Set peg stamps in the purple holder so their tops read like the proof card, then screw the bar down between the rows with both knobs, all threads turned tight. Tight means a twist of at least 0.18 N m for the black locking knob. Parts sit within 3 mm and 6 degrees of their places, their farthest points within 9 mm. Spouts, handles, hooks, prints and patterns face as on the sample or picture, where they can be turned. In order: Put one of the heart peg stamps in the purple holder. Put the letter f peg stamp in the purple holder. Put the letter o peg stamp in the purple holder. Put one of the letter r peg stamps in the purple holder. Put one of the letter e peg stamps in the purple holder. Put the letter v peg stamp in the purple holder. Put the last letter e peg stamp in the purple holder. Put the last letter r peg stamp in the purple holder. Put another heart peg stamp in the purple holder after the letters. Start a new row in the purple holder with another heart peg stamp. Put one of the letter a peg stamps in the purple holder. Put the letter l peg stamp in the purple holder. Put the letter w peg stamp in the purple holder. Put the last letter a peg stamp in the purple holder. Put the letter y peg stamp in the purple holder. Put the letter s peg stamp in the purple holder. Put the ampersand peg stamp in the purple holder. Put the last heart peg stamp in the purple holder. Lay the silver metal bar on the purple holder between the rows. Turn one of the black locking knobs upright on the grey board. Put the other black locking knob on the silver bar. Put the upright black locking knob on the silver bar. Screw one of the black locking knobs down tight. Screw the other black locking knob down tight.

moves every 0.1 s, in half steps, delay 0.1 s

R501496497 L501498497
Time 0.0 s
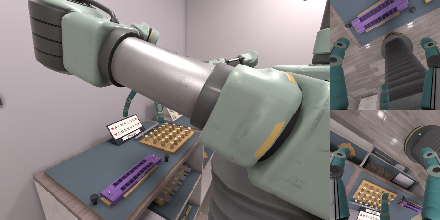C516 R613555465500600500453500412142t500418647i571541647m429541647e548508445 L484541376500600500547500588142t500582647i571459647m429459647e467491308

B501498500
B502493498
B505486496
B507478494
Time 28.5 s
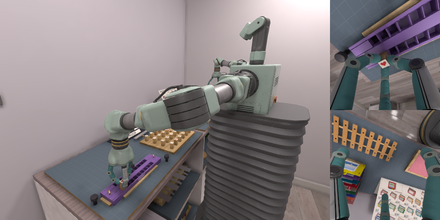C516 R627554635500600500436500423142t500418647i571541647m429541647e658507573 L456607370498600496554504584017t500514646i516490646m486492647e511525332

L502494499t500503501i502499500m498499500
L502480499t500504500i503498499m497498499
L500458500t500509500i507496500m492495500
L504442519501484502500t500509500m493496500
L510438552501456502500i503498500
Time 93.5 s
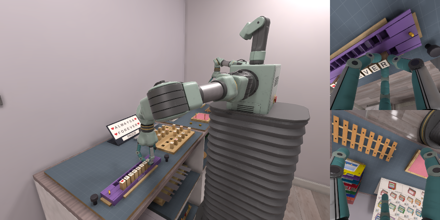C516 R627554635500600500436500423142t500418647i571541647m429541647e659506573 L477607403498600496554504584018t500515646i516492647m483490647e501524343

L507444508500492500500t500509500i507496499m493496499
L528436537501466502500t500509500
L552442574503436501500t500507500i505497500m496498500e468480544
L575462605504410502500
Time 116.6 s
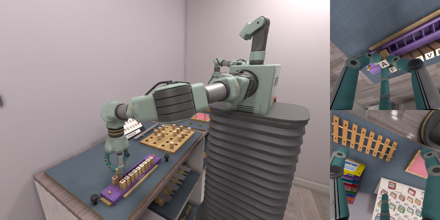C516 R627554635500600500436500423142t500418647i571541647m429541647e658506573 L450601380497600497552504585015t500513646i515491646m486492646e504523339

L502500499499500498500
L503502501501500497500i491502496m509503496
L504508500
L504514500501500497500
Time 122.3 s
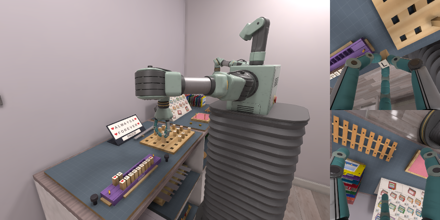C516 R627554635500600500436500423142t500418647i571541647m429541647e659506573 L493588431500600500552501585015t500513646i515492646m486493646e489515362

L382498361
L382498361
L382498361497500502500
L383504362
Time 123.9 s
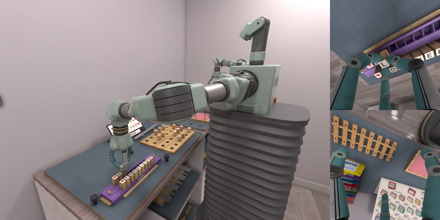C516 R627554635500600500436500423142t500418647i571541647m429541647e658506573 L453601385497600497553504585015t500513645i515492646m486492646e504524339

L503506501
L503512501m510502496
L502520499
L503526498
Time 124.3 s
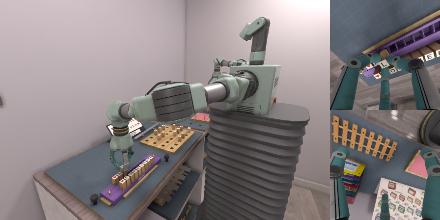C516 R627554635500600500436500423142t500418647i571541647m429541647e658506573 L453602385498600497552504585015t500513646i515491646m486492646e504524340

L502526499
L502522499
L502514499t500498499
Lm510501496
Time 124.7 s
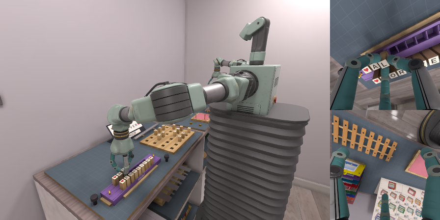C516 R627554635500600500436500423142t500418647i571541647m429541647e658506573 L453606385498600497552504585015t500513646i515491646m486492646e503524341

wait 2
Li493502497m507501497
L502496499t500499500i497501499m503500499
L502494499t500501500i501500500m499500500
L502488499t500502500i502499500m498499500
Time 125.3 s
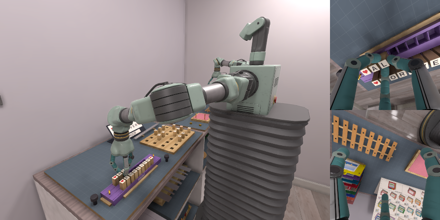C516 R627554635500600500436500423142t500418647i571541647m429541647e658506573 L453607385498600497552504585016t500513646i515491646m485492646e503524341

L502470499500498500500t500504500i503498500m497498500
L505448504500494500500t500505500i503498500m497498500
L526438529502470499500t500510500i506496500m494496500
L549442557503442501500t500509501i504497500
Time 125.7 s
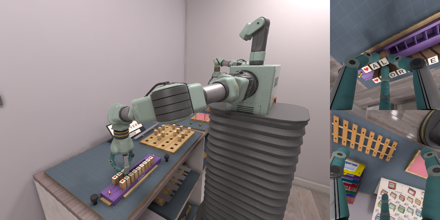C516 R626554635500600500436500423142t500418647i571541647m429541647e658506573 L453604385498600497551504586022t500517646i518490646m483490647e503524340

L570460584503418501500i503498500
L581476599503402501500e475486528
Re491506505 L586490607503396501500e465484539
L588494608503392501500e461482548
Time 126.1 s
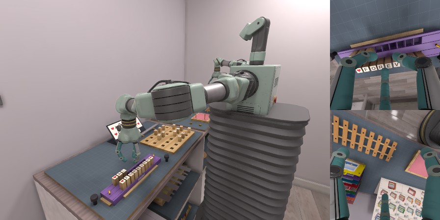C516 R627554635500600500436500423142t500418647i571541647m429541647e658506573 L461597395498600498520503598035t500526647i522487647m478487647e503523341

L590498607504390502500
L590498607504390502500
L590498607504390502500
L591498609503390501500
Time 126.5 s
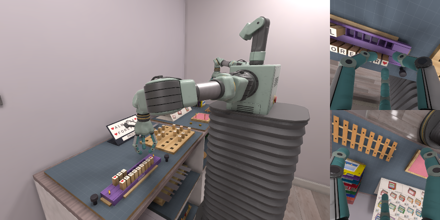C516 R627554635500600500436500423142t500418647i571541647m429541647e658507573 L474597412498600498465501594035t500526647i522487647m478487647e497521348

L591498609503390501500
L591498609504390500500
L589498610504390500500e449508611
L590498607504390500500
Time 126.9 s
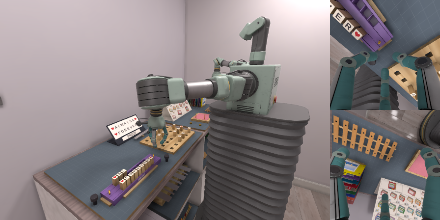C516 R627554635500600500436500423142t500418647i571541647m429541647e658507573 L487597428498600498421500561036t500526647i522487647m478487647e489521361

L590498607503390501500
L590498607503388501500
L590498607503388501500
L588498608504388500500
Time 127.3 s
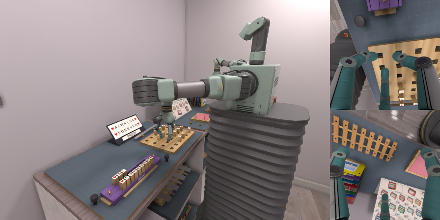C516 R627555635500600500436500423142t500418647i571541647m429541647e659507573 L501597445499600499400499509036t500526647i522487647m478487647e482523379

L588498608503390498500
L588500608503390498500
L590502607503392498500
L585508603502396499500e518550642
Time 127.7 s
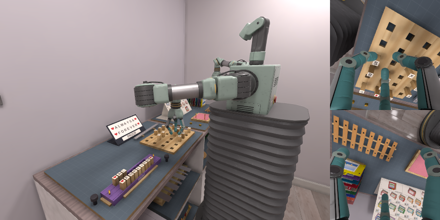C516 R627555635500600500436500423142t500418647i571541647m429541647e659507573 L514597461499600499411499454036t500526647i522487647m478487647e480530401

L570524580502416499500e523556611
L548540555502440499500e520550574
L525538527e515540538
Le509526516
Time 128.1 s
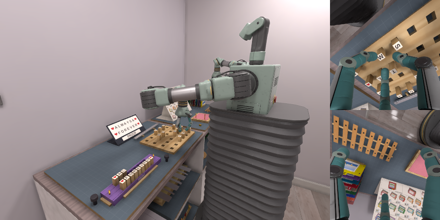C516 R627555636500600500436500423142t500418647i571541647m429541647e659507573 L525600475500600499442499419036t500526647i522487647m478487647e483538419

hold
L502502499
hold
hold
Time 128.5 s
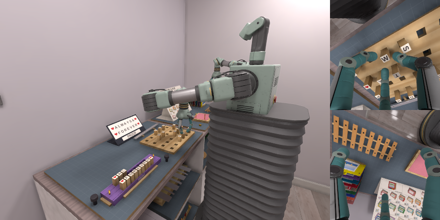C516 R627554635500600500436500423142t500418647i571541647m429541647e659507573 L527603477500600500447500415036t500526647i522487647m478487647e484541421

L499512498t500495500i497502500m504502500
L499524498501500502500i496503500
L498530497t500494500m504502500
L501526497t500495500i496502500m504503500
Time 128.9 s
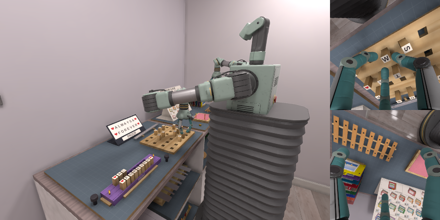C516 R627555635500600500436500423142t500418647i571541647m429541647e659507573 L527605477500600500447500415030t500522647i521488647m480488647e484542421

L501516497t500495500i496502500m504503500
Lt500495500i496502500m504503500
Lt500495500i496502500m505502500
L501496497i498501500m501500500
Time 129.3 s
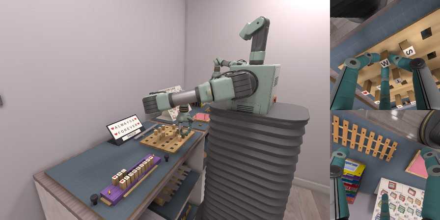C516 R627555635500600500436500423142t500418647i571541647m429541647e659507573 L526608477499600500447500415020t500517647i516491647m484491647e485545421

L501474497t500497498i495503497m505502497
L500448496t500495497i491505495m509505495
L495412491500506500500t500495497
L487390482500516500500
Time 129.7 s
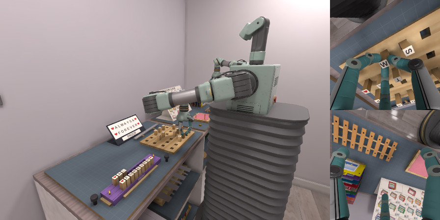C516 R627555635500600500436500423142t500418647i571541647m429541647e659507573 L526606477499600500447500415016t500514646i515492646m485492646e484543421

L468396456500542500500i492503497
L447418429498570501500
L430450407497592499500
L421474396497604499500
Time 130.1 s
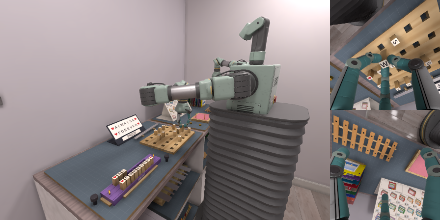C516 R627555636500600500436500423142t500418647i571541647m429541647e659507573 L523591473499600500434500425016t500514646i515492646m485492646e481532416

L416490392497608499500
L416496392498610501500
L416498392498610501500
L418498391497610499500
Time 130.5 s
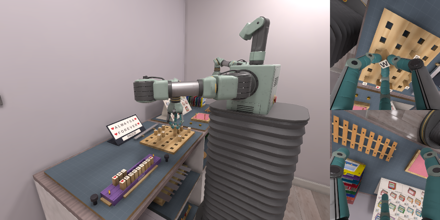C516 R627554635500600500436500423142t500418647i571541647m429541647e659507573 L510588458499600500405499469016t500514646i515492646m485492646e480524395

L416498392497610499500e531464371
L416498392497610499500e537474377
L416498392498610501500e543478383
L418498391497612499500
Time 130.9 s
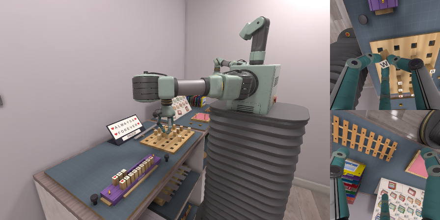C516 R627554635500600500436500423142t500418647i571541647m429541647e659507573 L498588442499600499403499525016t500514646i515492646m485492646e484518374

L418498391497612499500
L416498392497612499500i492502496m509503496
L416498392497612499500
L416498392497612499500
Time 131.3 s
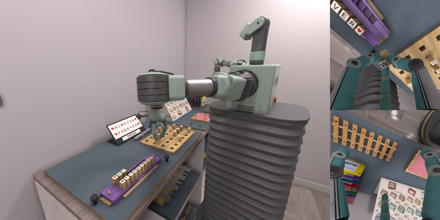C516 R627554635500600500436500423142t500418647i571541647m429541647e659507573 L485588426499600499432500573016t500514646i515492646m485492646e491517357

L416498392496612500500
L416498392496610500500
L418498391496610500500
L419502392497610499500
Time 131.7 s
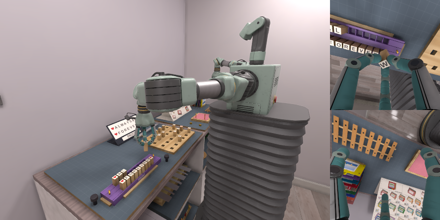C516 R627554635500600500436500423142t500418647i571541647m429541647e659507573 L472588410498600498482502598015t500514646i515491646m485492646e499519346

L422524397496606498500
L430550407496596498500
L449570432497570499500
L470576457498544501500
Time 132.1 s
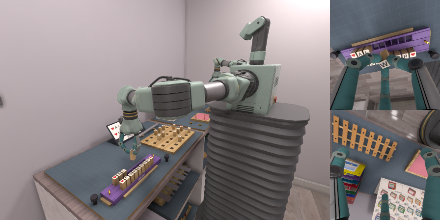C516 R627554635500600500436500423142t500418647i571541647m429541647e658507573 L460591395498600498535503594015t500514646i515491646m485492646e503522340

L488556479
L496532493
hold
L502502499
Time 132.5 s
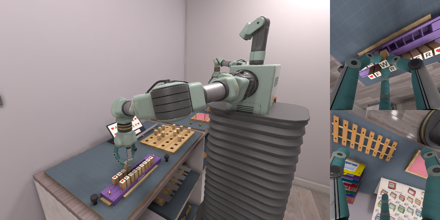C516 R626554635500600500436500423142t500418647i571541647m429541647e658507573 L456601390498600497552504585015t500514646i515491646m485492646e503523340

hold
hold
L502500499499498498500t500497498i491502496m510504495
L502502499497498495500
L502508499
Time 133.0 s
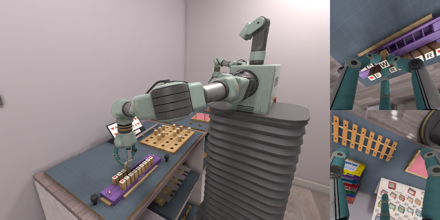C516 R627554635500600500436500423142t500418647i571541647m429541647e658507573 L456601390498600497552504585015t500514646i515491646m485492646e503523341

L502514499m509503496
L502522499
L502526499
L502526499
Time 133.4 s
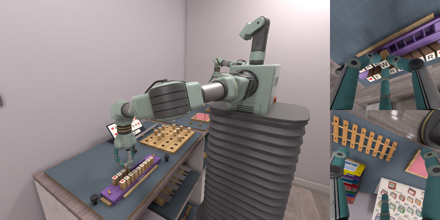C516 R627554635500600500436500423142t500418647i571541647m429541647e658507573 L456603390500600496552504585016t500514645i515491646m485492646e501523342

L502522499
L502514499t500497499
hold
hold
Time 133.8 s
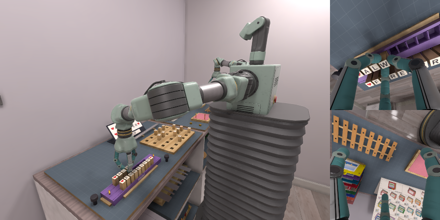C516 R627554635500600500436500423142t500418647i571541647m429541647e658507573 L456607390500600496552504585016t500514646i515491646m485492646e501523343

hold
L502498499t500498499i493501498m507502497
L502496499t500499500i498500499m502501499
L502494499t500501500i501500500m499500500
L502488499t500502500i502499500m498499500
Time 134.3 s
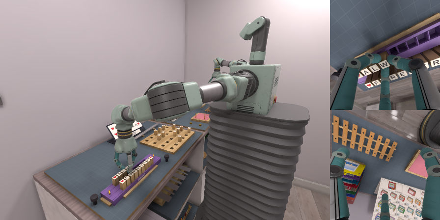C516 R627554635500600500436500423142t500418647i571541647m429541647e658507573 L456608390500600496552504585017t500514646i515491646m484491646e501524343

L502466499t500504500i503499500m498498500
L503444510500496500500t500505500i503498500m497498500
L517436548501482502500t500509500i506496500m494496500
L529442594501466502500t500508500i505497500m495497500
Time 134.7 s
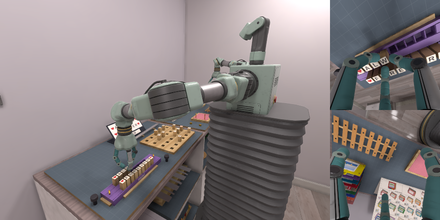C516 R627554635500600500436500423142t500418647i571541647m429541647e658507573 L456603390500600496551504586024t500519646i518490646m482490646e501523342

L543460637501450502500e447476572
L551478663501440502500e434474597
L555490674501436502500e429476613
L557494677504434502500e429484629
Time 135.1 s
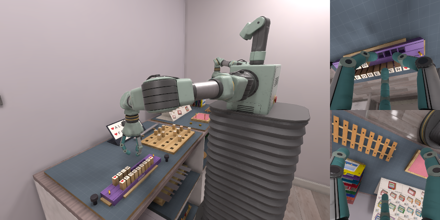C516 R627554635500600500436500423142t500418647i571541647m429541647e658507573 L462597410500600496529504596035t500526646i522487646m477487646e496520350

L559498676504434502500
L557496677504434502500
L559500676503434501500
L557498677503432501500
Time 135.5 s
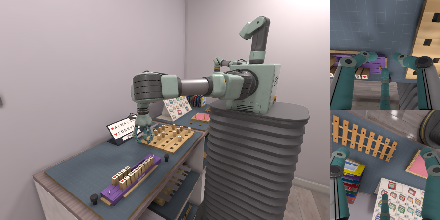C516 R627554635500600500436500424142t500418647i571541647m429541647e659507573 L470597436499600497496503600035t500526646i522487646m477487646e486518369

L557498677503432501500
L557498677504432502500
L557498677504434502500
L557498677505434501500
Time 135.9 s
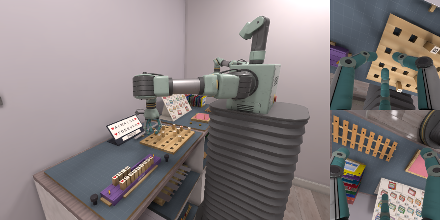C516 R627555635500600500436500423142t500418647i571541647m429541647e659507573 L478597463500600497462502592035t500526646i522487646m477487646e480520393

L556498676504434500500e515518677
L556498676504434500500e529518673
L558500675503434501500e542520675
L554502668503436501500
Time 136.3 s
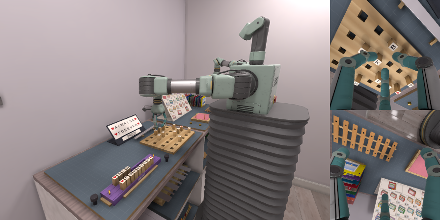C516 R627555635500600500436500423142t500418647i571541647m429541647e659507573 L486597490500600499433501574035t500526646i522487646m477487646e481523418

L545522633503448501500
L532540590503464501500
L518538547
hold
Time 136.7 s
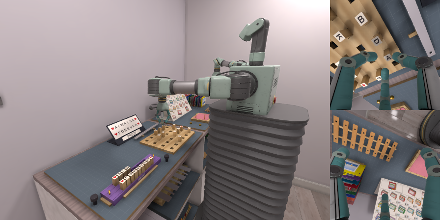C516 R627555636500600500436500423142t500418647i571541647m429541647e659508573 L493601511500600499416500554035t500526646i522487646m477487646e488527440

L500510504
hold
L501500497500500500500
hold
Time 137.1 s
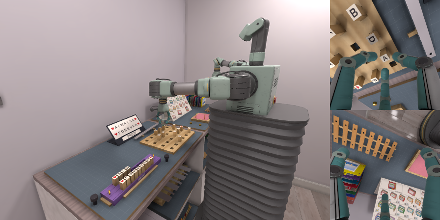C516 R627554635500600500436500423142t500418647i571541647m429541647e659507573 L493603512500600500415500553035t500526646i522487646m477487646e490530443

L501500497t500497500i497502500m503502500
L500512496m504502500
L501524495t500497500m504502500
L501530495t500497500i497502500m504502500
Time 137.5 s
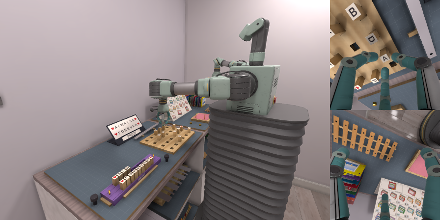C516 R627555635500600500436500423142t500418647i571541647m429541647e659507573 L493604512500600500415500553030t500523646i520488646m480489646e490530443

L502526496t500497500i497502500m504502500
L501516497t500497500i497502500m504502500
Lt500497500i497502500m504502500
Lt500497501i497502501m504502500
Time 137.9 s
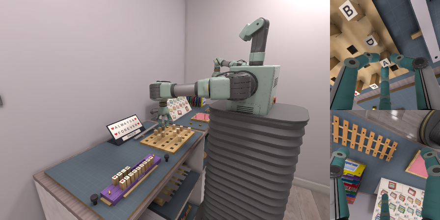C516 R627555635500600500436500423142t500418647i571541647m429541647e659507573 L494608512500600500415500553022t500520646i517490646m484491647e490533443

L501494497t500497501i496502501m504502500
L501472497t500496501i501499500m499500500
L500444496t500497500m499500499
L497408488502504499500t500497498i493503497m506503497
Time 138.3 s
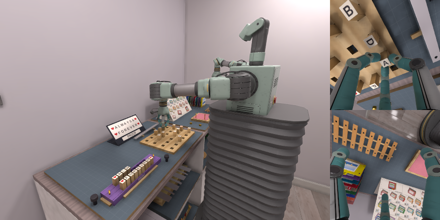C516 R627555635500600500436500423142t500418647i571541647m429541647e659507573 L494607512500600500415500553020t500517647i517491647m485491647e490533443

L493386472500510500500t500495496i489506495m511506495
L483394431500526500500t500495497
L470420388498542501500m509504496
L459454350497554499500
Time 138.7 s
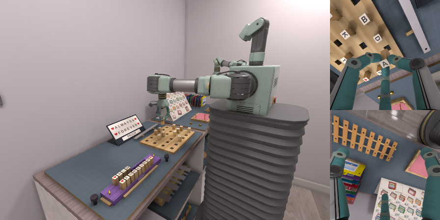C516 R627555636500600500436500423142t500418647i571541647m429541647e659507573 L492592508500600500419500558016t500515646i516492646m486493646e488523439

L452478329497562499500
L450490323497566499500
L451496320497568499500
L452496322497568499500
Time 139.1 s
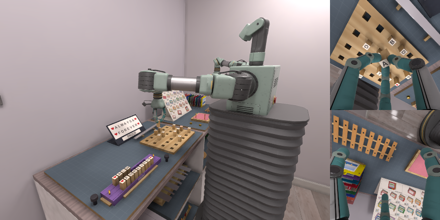C516 R627554635500600500436500423142t500418647i571541647m429541647e659507573 L485588483499600499441500581016t500515646i516492646m486493646e481517417

L452498322497568499500
L452498322497568499500
L451498320497568499500
L451498320497568499500
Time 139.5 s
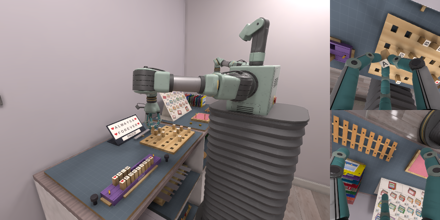C516 R627555635500600500436500423142t500418647i571541647m429541647e659508573 L477588457499600499472501596016t500515646i516492646m486493646e481515391

L451498320497568499500
L452498322497568499500
L452500322497568499500
L452500322497568499500
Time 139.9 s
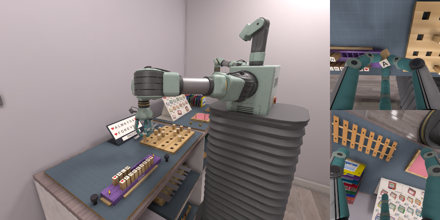C516 R627554635500600500436500423142t500418647i571541647m429541647e658508573 L469588430499600498507502600016t500515646i516492646m486493646e487515367

L451504325496568498500
L455524334496564498500
L461548354497556499500e553528428
L474570395497540499500
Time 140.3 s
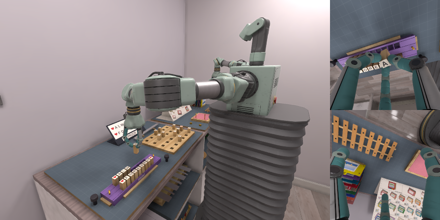C516 R627554635500600500436500423142t500418647i571541647m429541647e658508573 L462590405499600497539503592016t500515646i516492646m486493646e497519348

L484576437498524501500
L493560472498512501500
hold
hold
